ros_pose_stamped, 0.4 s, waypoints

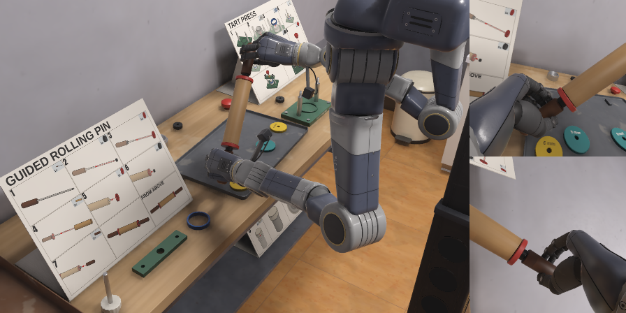R 559 -107 298, 88 -14 -45, 39 75 54, 21, tips 15 28 124, 23 64 125, 6 64 125, -10 42 56, -22 41 51. L 489 78 89, 45 -67 -59, -89 -41 -21, 20, tips 15 -28 124, 21 -64 126, 5 -62 125, -12 -60 121, -28 -59 109. Base. Camera -273 969 904, 52 -64 -57, -77 -64 0
right_pose: {position: {x: 0.5587, y: -0.1069, z: 0.2976}, orientation: {x: 0.331, y: 0.783, z: 0.126, w: 0.511}}
right_gripper: {position: 0.0212}
right_thumb: {thumb_x: 0.0151, thumb_y: 0.0277, thumb_z: 0.1243}
right_index: {index_x: 0.0229, index_y: 0.0637, index_z: 0.1254}
right_middle: {middle_x: 0.0059, middle_y: 0.0641, middle_z: 0.1251}
right_ring: {ring_x: -0.0101, ring_y: 0.0423, ring_z: 0.0562}
right_little: {little_x: -0.0216, little_y: 0.0414, little_z: 0.0512}
left_pose: {position: {x: 0.4893, y: 0.0781, z: 0.0888}, orientation: {x: 0.724, y: -0.519, z: 0.426, w: 0.161}}
left_gripper: {position: 0.0196}
left_thumb: {thumb_x: 0.0148, thumb_y: -0.0282, thumb_z: 0.1244}
left_index: {index_x: 0.0213, index_y: -0.0635, index_z: 0.1257}
left_middle: {middle_x: 0.0045, middle_y: -0.0622, middle_z: 0.1252}
left_ring: {ring_x: -0.0123, ring_y: -0.0604, ring_z: 0.1212}
left_little: {little_x: -0.0276, little_y: -0.0587, little_z: 0.1088}
base: {forward: 0.0000, left: 0.0000, turn_left: 0.000}

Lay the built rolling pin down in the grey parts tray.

right_pose: {position: {x: 0.5895, y: -0.1627, z: 0.2394}, orientation: {x: 0.447, y: 0.777, z: 0.144, w: 0.420}}
right_gripper: {position: 0.0068}
right_thumb: {thumb_x: 0.0186, thumb_y: 0.0603, thumb_z: 0.1112}
right_index: {index_x: 0.0216, index_y: 0.0461, index_z: 0.1192}
right_middle: {middle_x: 0.0054, middle_y: 0.0500, middle_z: 0.1192}
right_ring: {ring_x: -0.0102, ring_y: 0.0425, ring_z: 0.0560}
right_little: {little_x: -0.0212, little_y: 0.0414, little_z: 0.0511}
left_pose: {position: {x: 0.5235, y: 0.0715, z: 0.0848}, orientation: {x: 0.727, y: -0.598, z: 0.300, w: 0.156}}
left_gripper: {position: 0.0045}
left_thumb: {thumb_x: 0.0124, thumb_y: -0.0584, thumb_z: 0.1124}
left_index: {index_x: 0.0201, index_y: -0.0455, index_z: 0.1197}
left_middle: {middle_x: 0.0040, middle_y: -0.0555, middle_z: 0.1222}
left_ring: {ring_x: -0.0118, ring_y: -0.0561, ring_z: 0.1198}
left_little: {little_x: -0.0264, little_y: -0.0568, little_z: 0.1084}
base: {forward: -0.0003, left: 0.0000, turn_left: 0.000}
